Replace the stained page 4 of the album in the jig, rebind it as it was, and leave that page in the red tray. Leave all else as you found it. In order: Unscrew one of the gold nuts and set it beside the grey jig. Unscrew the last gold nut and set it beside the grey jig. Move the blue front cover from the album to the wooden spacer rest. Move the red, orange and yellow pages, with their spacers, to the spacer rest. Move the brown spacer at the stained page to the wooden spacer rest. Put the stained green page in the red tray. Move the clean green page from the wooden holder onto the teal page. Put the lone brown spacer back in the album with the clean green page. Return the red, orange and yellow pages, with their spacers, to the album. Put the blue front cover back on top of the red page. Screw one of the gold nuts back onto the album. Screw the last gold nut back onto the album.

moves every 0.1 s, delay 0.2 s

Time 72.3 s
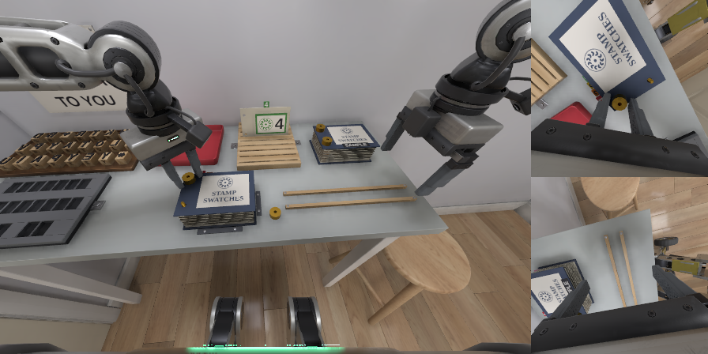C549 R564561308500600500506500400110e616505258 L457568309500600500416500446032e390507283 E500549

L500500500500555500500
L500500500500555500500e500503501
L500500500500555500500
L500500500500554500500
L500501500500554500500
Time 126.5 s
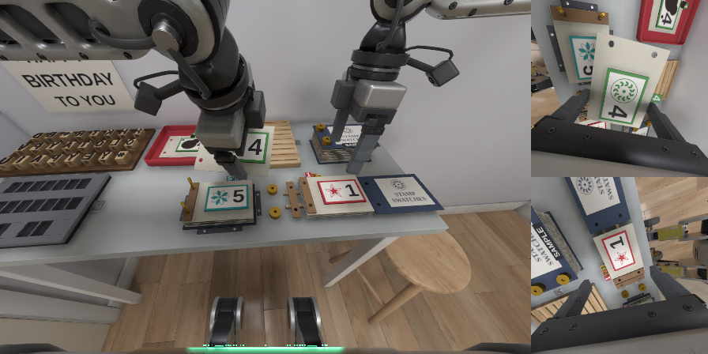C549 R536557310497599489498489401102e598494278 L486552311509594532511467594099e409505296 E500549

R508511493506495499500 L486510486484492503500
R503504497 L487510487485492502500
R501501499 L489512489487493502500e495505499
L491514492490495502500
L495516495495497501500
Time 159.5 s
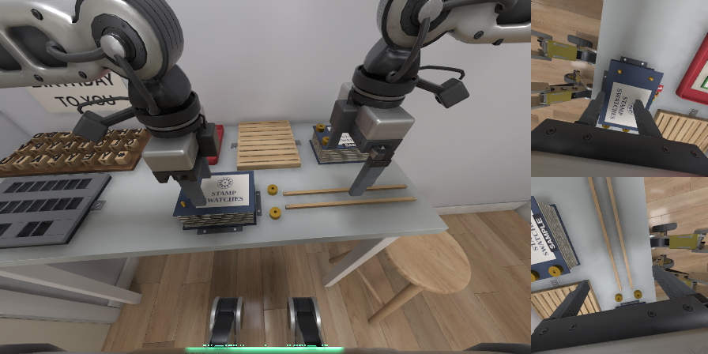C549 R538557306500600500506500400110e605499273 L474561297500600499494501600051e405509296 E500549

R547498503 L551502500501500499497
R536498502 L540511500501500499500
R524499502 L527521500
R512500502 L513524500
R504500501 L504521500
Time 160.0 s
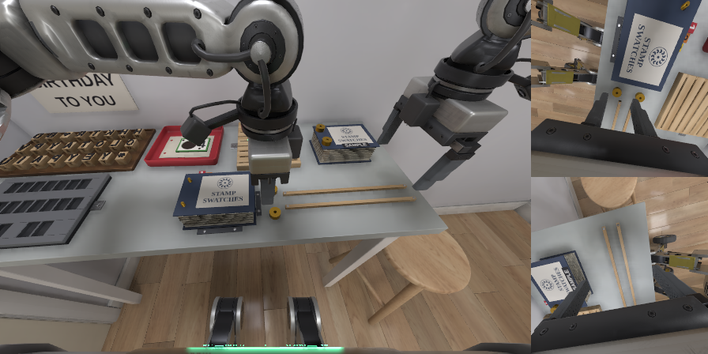C549 R562556308500600500506500400110e616507260 L499564296499600500494500600040e429509304 E500549

L499513500
hold
hold
hold
hold
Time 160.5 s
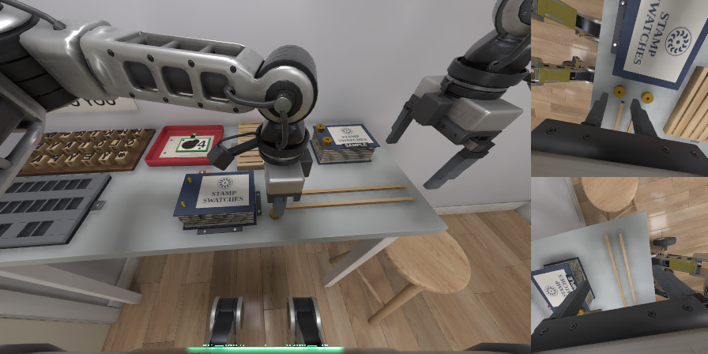C549 R564556308500600500506500400110e617507259 L502571296500600500494500600040e430513304 E500549

hold
L500510500500500500497
L500520500500500500496
L500521500
L500517500
L500513500
L500510500
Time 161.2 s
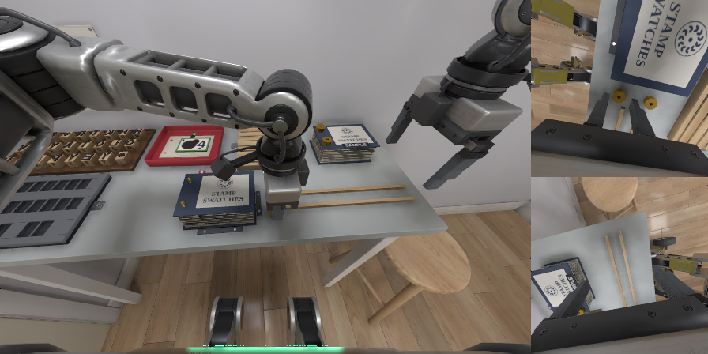C549 R564556308500600500506500400110e617507259 L501579296500600500494500600036e430517305 E500549

L500506500
hold
hold
L500499500500500500477
hold
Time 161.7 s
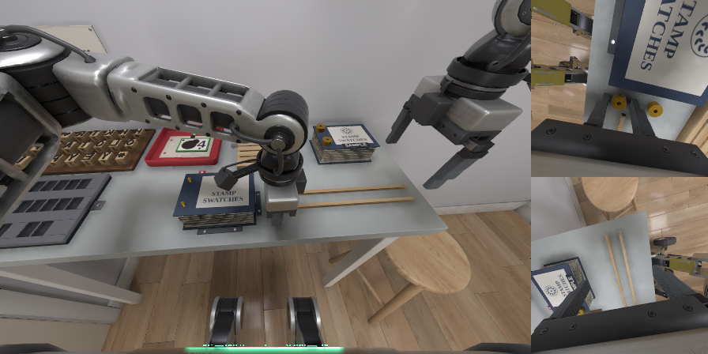C549 R564556308500600500506500400110e617507259 L501582296500600500494500600036e430518305 E500549

hold
hold
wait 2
L500488500500490500500e501488498
L500473500500479500500e499481497
L500460500500469500500e498476495
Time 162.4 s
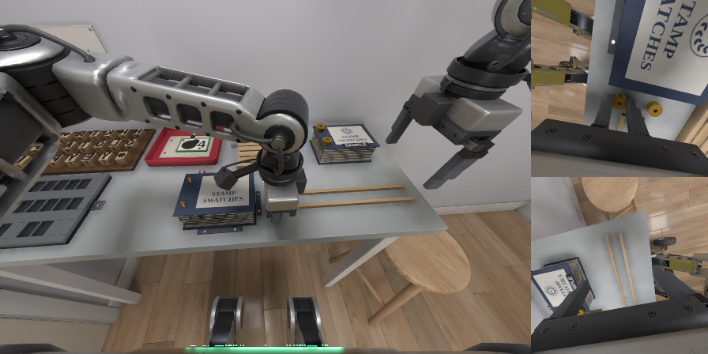C549 R564555308500600500506500400110e617507259 L502578296500600500484500599024e430516305 E500549

L499454500500461500500
L492457499500458500500
L484466499499458500500
L473480498499458500500
L464491498500457500500
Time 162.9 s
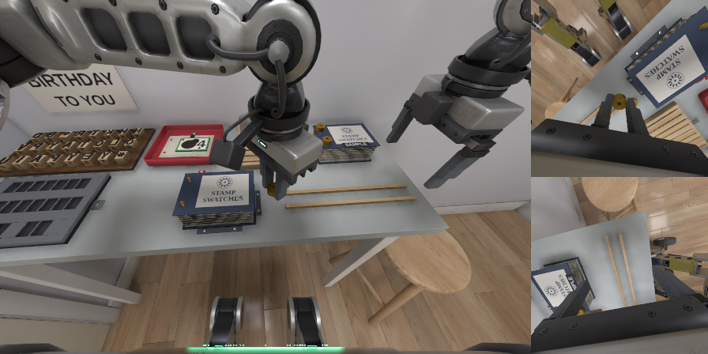C549 R564555308500600500506500400110e617507259 L498558296500600500427501568024e426502301 E500549

L458498498500457500500
L456500497499457501500e458493479
L456500497499458501500
L457500497500458501500
L458500498500460501500
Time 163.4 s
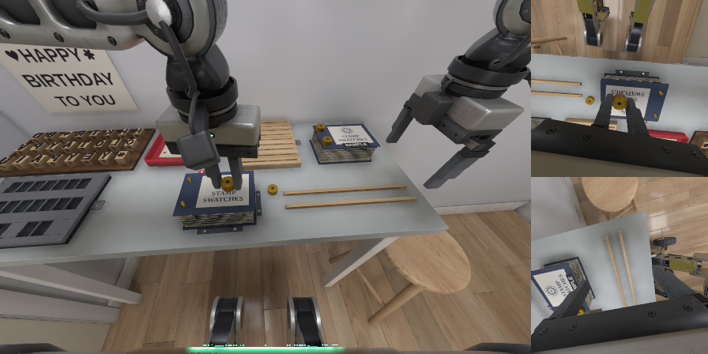C549 R564556308500600500506500400110e617507259 L476556295501600500400501494024e403499291 E500549

L462500498500464500500
L471500498500472500500
L481500499500481501500
L491500499500491501500
hold
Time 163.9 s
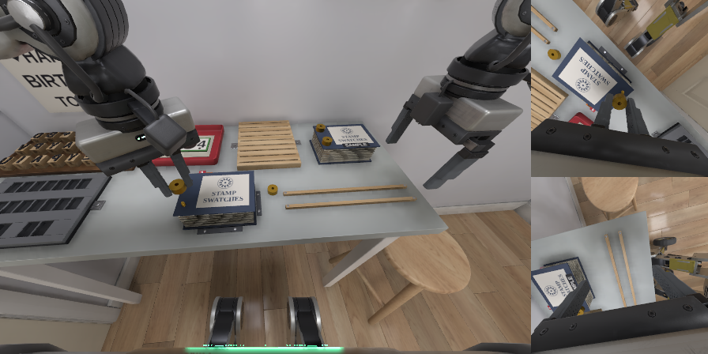C549 R564556308500600500506500400110e617507259 L458556294501600500421501439024e387501279 E500549

L500499500500500500500
hold
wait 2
L500509501
L500517501
L500519500
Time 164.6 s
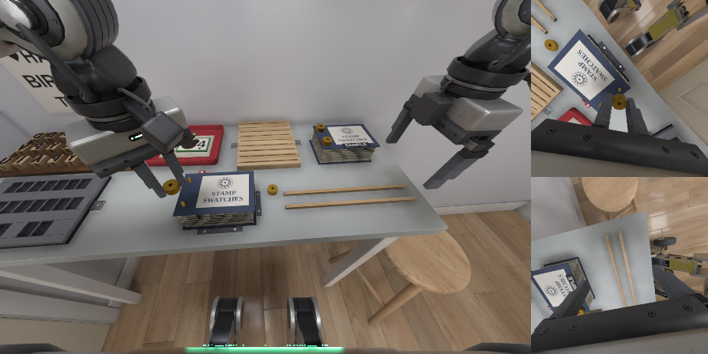C549 R564556308500600500506500400110e617507259 L457557294500600500422500437024e387502278 E500549

L501517500
L501514500e501502502
L500510500
L500507500
L500506500
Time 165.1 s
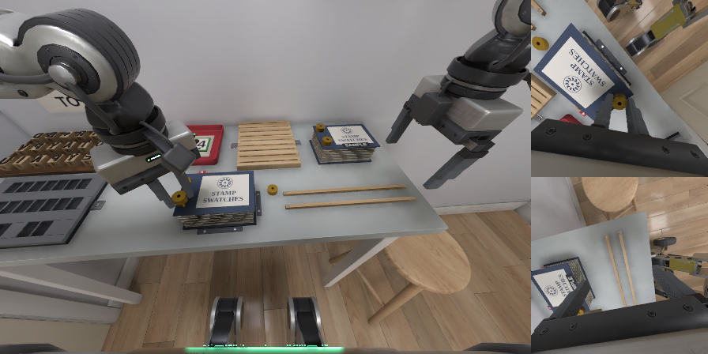C549 R564556308500600500506500400110e617507259 L458566294500600500422500437024e387505280 E500549

L500507500
hold
hold
L500503500
L500500500
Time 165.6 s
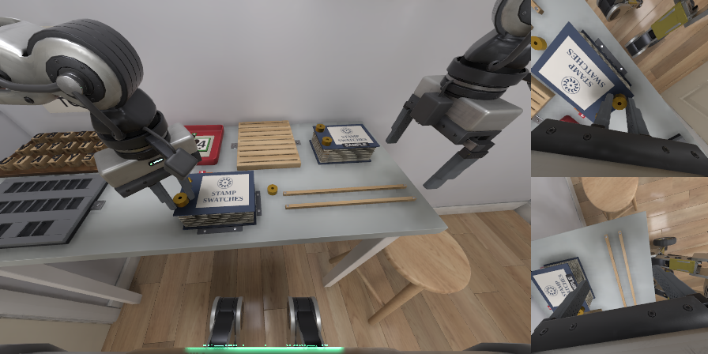C549 R564556308500600500506500400110e617507260 L457566295500600500422501437024e387505280 E500549

L500498500
hold
L500500500
L500503500
L500505500
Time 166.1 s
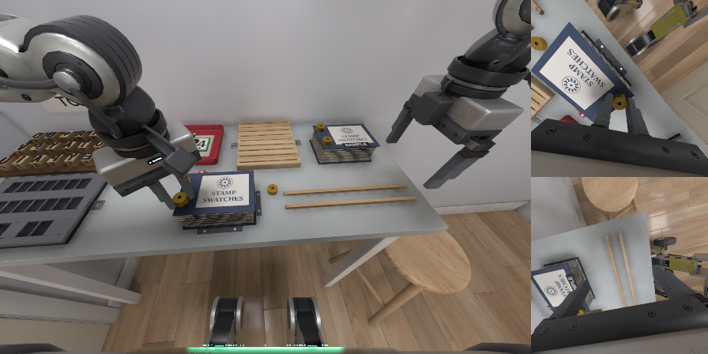C549 R564555308500600500506500400110e617507259 L458565295500600500422500437023e387505280 E500549

L500506499
L500507499
hold
hold
hold
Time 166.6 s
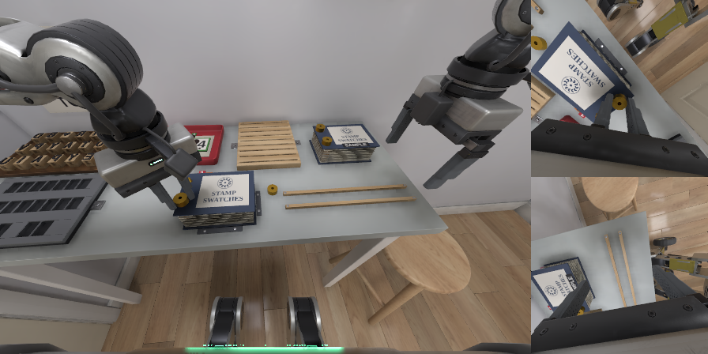C549 R564556308500600500506500400110e617507260 L457566295500600501422501437023e387505280 E500549

L499506499
L500505500
L500504500
L500503499
hold
L500503498
hold
L499503498
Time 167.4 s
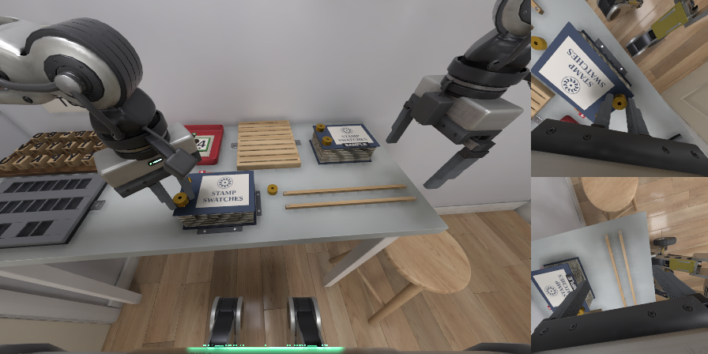C549 R564555308500600500506500400110e617507259 L458566295500600501422501437023e387505280 E500549

L498503499
hold
L500501500
L500502500
hold
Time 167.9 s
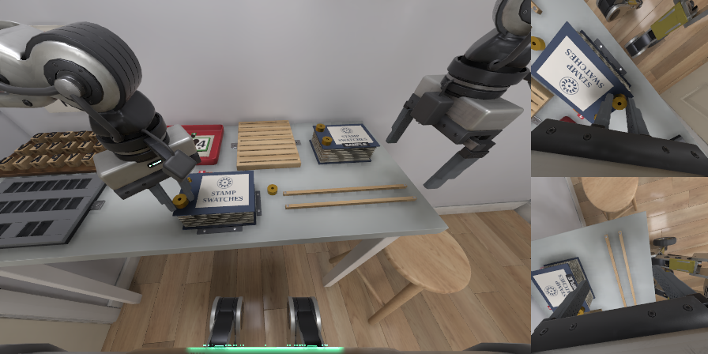C549 R564555308500600500506500400110e617507259 L457567294501600500422501437023e387505280 E500549

L501502500500500499500
L501503500
L500503500
L500504500
L500504500501500499500
hold
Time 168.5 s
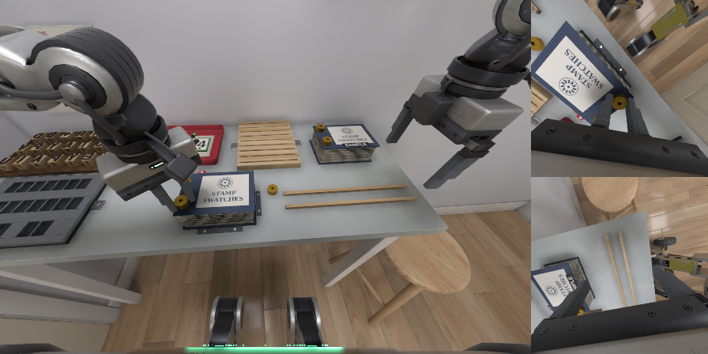C549 R564555308500600500506500400110e617507260 L457567294501600500422501437023e386506280 E500549

L500503500500500500500
hold
hold
L500500500
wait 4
L500500500500500501510
L499500500499500501490
hold
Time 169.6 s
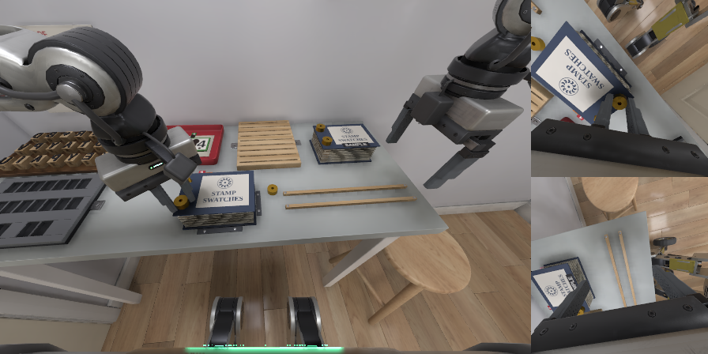C549 R564555308500600500506500400110e617507259 L457567294501600501422501437031e387506280 E500549

L500500500500500501489
hold
L500500500500500500500
hold
hold
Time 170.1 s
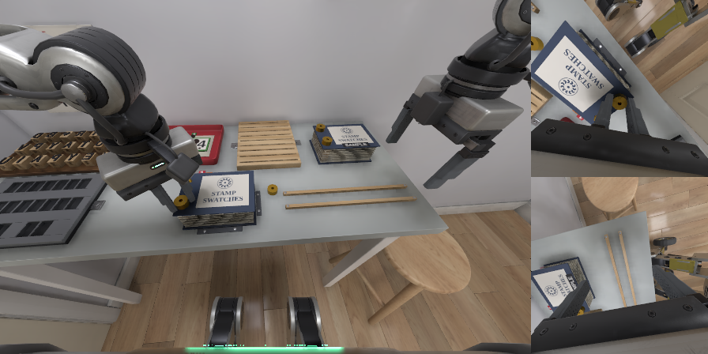C549 R564555308500600500506500400110e617507259 L457567294500600500422500437023e387506280 E500549

hold
hold
L499500500
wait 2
L499501499500523500500
L498501499500546500500
L498501499500555500500
L498501499500556501500e500504501
L498501499500556501500
